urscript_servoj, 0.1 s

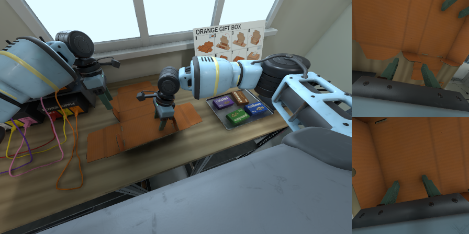R joints 113 28 -95 99 92 -68 -25, 492 -43 17, -2 28 -96, 100 7 0, 60. L joints 114 17 -80 60 91 -103 -42, 597 134 96, -19 -3 -98, -98 -8 19, 60. Torso joints 401. Base. Head -18 53. Camera 185 -23 448, 57 -19 -80, -31 -95 0
servoj([1.9639, 0.4859, -1.6650, 1.7208, 1.6015, -1.1878, -0.4289]) # right
rq_move(115) # right
servoj([1.9864, 0.3029, -1.3912, 1.0495, 1.5938, -1.8041, -0.7319]) # left
rq_move(115) # left
set_torso([0.401])
set_base([0.000, 0.000, 0.0000])
set_head([-0.3145, 0.9247])

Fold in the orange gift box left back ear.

servoj([1.9521, 0.4812, -1.6723, 1.7088, 1.5977, -1.1814, -0.4317]) # right
servoj([1.9878, 0.2987, -1.3928, 1.0417, 1.5916, -1.8044, -0.7358]) # left
set_head([-0.3128, 0.9248])
